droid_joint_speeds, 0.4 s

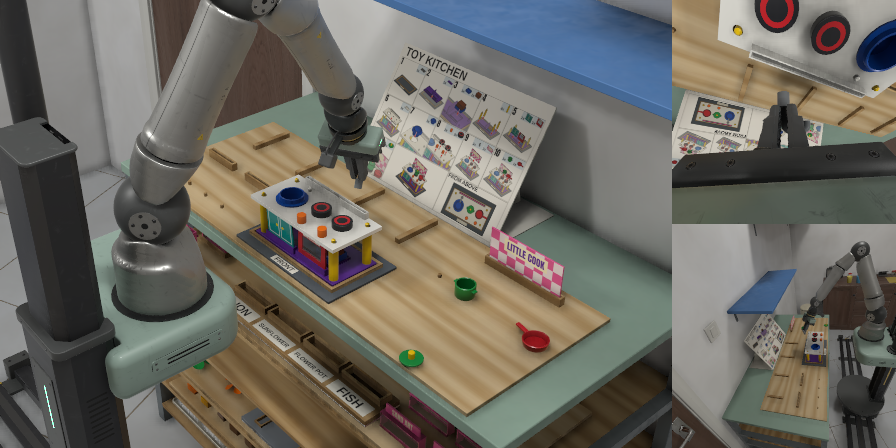R joints 42 21 46 130 -13 14 -19, 490 35 179, 36 20 -91, -49 87 0, 7. Torso joints 550. Base. Camera -540 -1154 1094, 53 65 -55, 77 -64 0

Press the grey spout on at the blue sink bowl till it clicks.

[0.79, 0.93, 0.91, 0.01, 0.17, 0.16, -1.92, 0.94, 0.001, 0.000, 0.000, 0.000]
